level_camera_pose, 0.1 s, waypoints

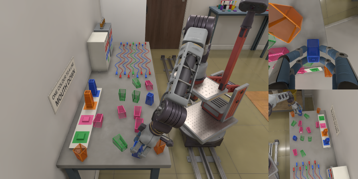R 17 623 418, -41 90 13, -31 0 -95, 32, tips 18 -23 147, 18 24 147, -18 23 147, -18 -22 147. Base. Camera 680, 0 61 79, 100 0 0
R504656355459590513469500405032t500500500i500500500m500500500r500500500 B500500500

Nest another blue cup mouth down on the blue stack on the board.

R501646360460591513468500405017t500505499i500493498m500493498r500508498
